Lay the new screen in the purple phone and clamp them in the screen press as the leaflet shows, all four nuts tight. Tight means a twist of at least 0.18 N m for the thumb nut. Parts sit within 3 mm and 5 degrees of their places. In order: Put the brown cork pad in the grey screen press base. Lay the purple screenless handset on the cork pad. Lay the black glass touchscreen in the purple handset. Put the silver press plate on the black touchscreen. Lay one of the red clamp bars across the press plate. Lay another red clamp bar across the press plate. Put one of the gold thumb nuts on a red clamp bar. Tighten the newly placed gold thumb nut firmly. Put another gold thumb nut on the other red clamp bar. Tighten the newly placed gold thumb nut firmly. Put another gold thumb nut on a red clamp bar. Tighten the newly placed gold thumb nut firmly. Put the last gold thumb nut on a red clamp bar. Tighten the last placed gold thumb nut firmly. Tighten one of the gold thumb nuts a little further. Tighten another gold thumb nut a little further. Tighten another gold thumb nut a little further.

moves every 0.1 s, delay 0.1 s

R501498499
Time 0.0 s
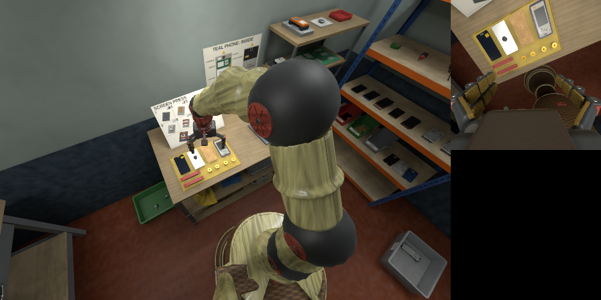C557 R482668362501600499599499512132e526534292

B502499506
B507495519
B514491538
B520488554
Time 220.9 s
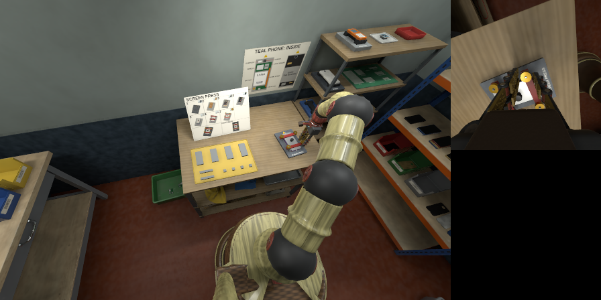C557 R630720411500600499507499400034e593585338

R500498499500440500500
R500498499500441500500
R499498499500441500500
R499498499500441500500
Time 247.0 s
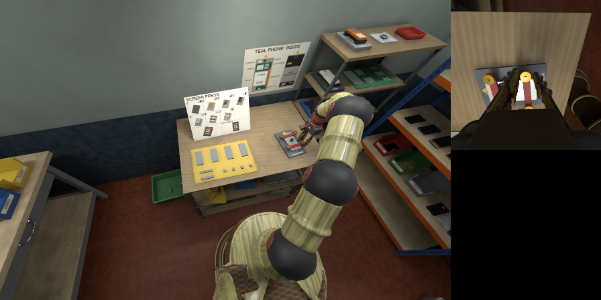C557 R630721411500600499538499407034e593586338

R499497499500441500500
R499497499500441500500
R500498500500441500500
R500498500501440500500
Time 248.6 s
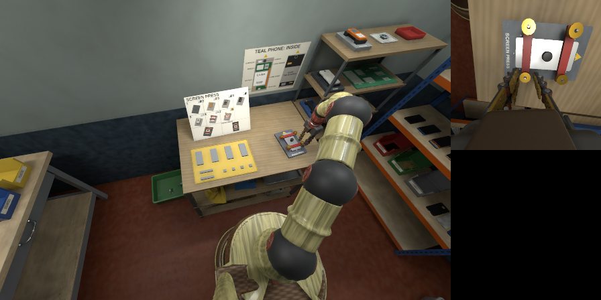C557 R630721412500600499448501586034e593586339

hold
hold
hold
R499497499500500500481
hold
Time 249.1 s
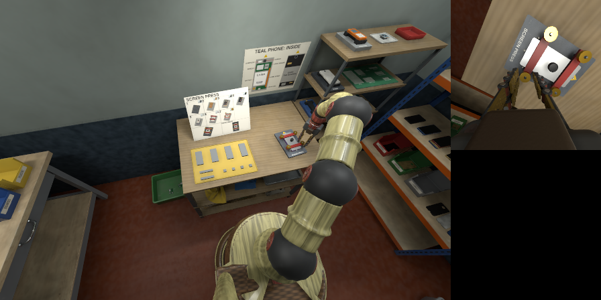C557 R630721411500600499424501565034e593586338

hold
hold
hold
hold
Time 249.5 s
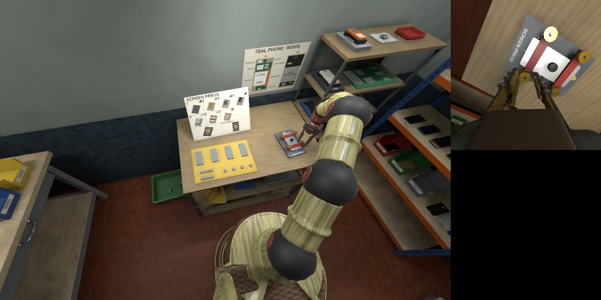C557 R630721412500600499424501564032e593586339

R499498499
hold
hold
hold
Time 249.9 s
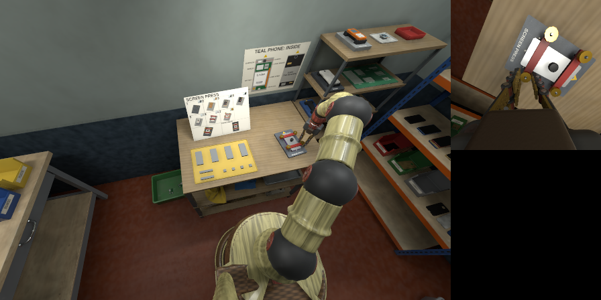C557 R630721411500600499424501565024e593586339

R499498500500512500500
R499498500500533500500
R499498500500551500500
R499498500501558500500
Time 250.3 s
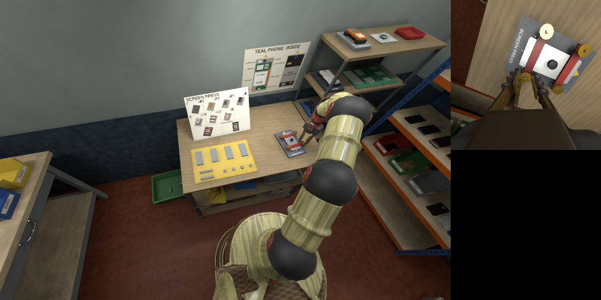C557 R630721412500600499437501578024e593586339

R499498500500559500500
R499498499500559500500
R499498499500558500500
R500498499500558500500
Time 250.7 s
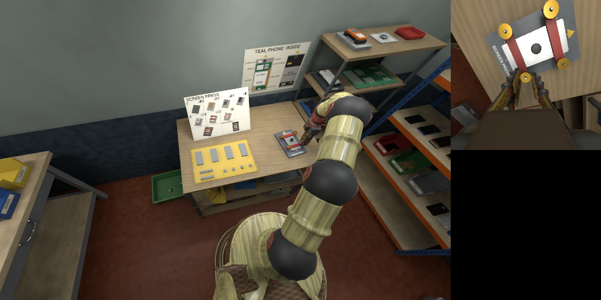C557 R630721412500600499512501599024e593586339

R500498499500558500500
R499498499500558500500
R499498498500558500500
R499498498500558500500
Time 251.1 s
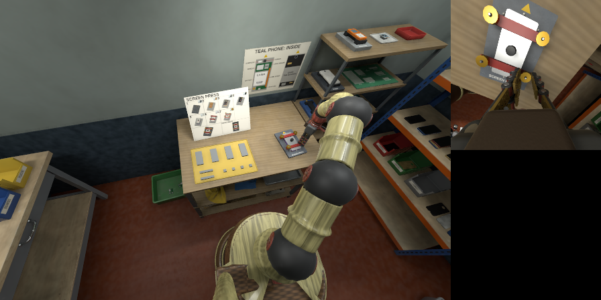C557 R630721412500600499579501561024e593586339

R499498498500558500500
R499498498500558500500
R499498498500559500500
R499498498500559500500
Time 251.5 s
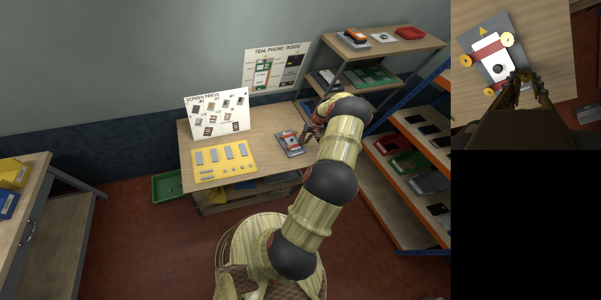C557 R630721411499600499599500485024e593586338

R498498498500559500500
R498498498500558500500
R498498498500559500500
R498498498500559500500
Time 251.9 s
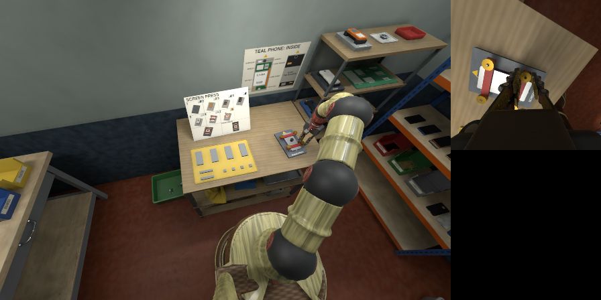C557 R630721411500600499559500419025e593586338

R498498499500548500500
R499498499500526500500
hold
hold
